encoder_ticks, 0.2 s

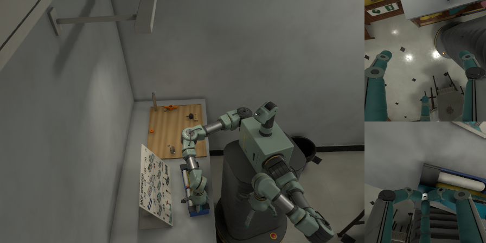R joints 94 -4 -100 84 -114 95 -8, 452 110 81, 0 0 -100, -41 -91 0, 12, tips 0 -15 132, 13 7 132, -11 7 132. L joints 153 76 -109 130 -108 145 -88, 253 361 329, 0 0 -100, 0 -100 0, 142, tips 0 82 147, 71 -41 147, -71 -41 147. Torso joints 304. Base. Camera 718 919 1624, -18 -68 -71, -95 30 -6
3114,2008,907,3003,748,3134,1959,12,0,-15,132,13,7,132,-11,7,132,3787,2910,806,3531,818,3699,1045,142,0,82,147,71,-41,147,-71,-41,147,304,0,0,2048

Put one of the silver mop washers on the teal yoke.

3103,2006,901,2999,742,3126,1962,0,0,-13,131,9,5,130,-9,6,131,3787,2910,805,3531,817,3699,1045,142,0,82,147,71,-41,147,-71,-41,147,304,0,0,2048
